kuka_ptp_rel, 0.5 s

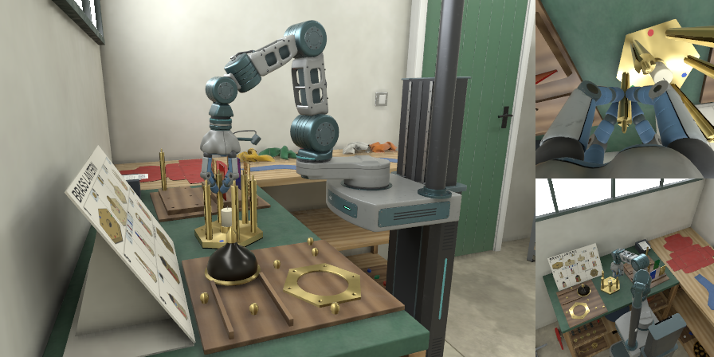R joints 17 -28 1 124 4 53 -26, 523 -2 124, 5 -3 -100, 82 57 3, 11, tips 0 -15 156, 15 0 156, 0 15 157, -15 0 156. Torso joints 585. Base. Camera 693 1013 394, -28 -93 -24, -96 30 -1

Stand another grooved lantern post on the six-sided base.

PTP_REL {A1 0.00, A2 0.02, A3 0.18, A4 0.01, A5 -0.02, A6 -0.17, A7 0.00}
GRIP(19.3)
SET_thumb({thumb_x 0.0, thumb_y -24.1, thumb_z 12.2})
SET_index({index_x 33.1, index_y 0.0, index_z 20.3})
SET_middle({middle_x 0.0, middle_y 35.1, middle_z 21.5})
SET_ring({ring_x -33.0, ring_y 0.0, ring_z 20.3})
